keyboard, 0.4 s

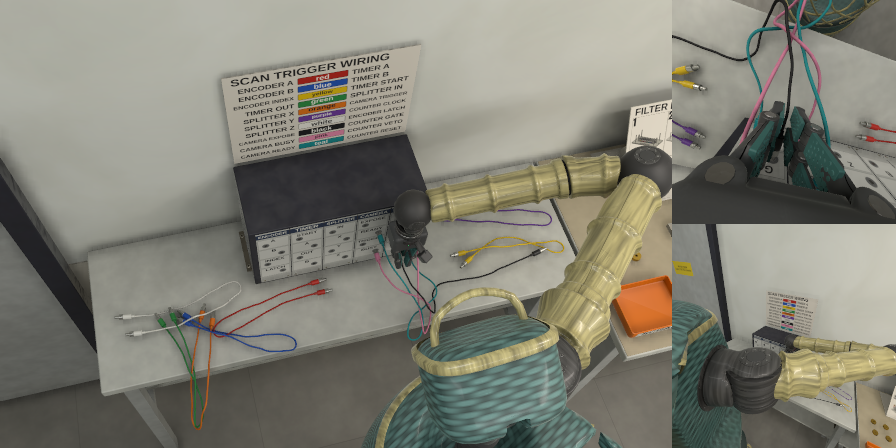R 210 1617 827, -1 100 2, -97 0 -25, 11. Base. Camera 1729, 3 87 49, 100 -3 0

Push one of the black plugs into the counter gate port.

> a4 w13 x11
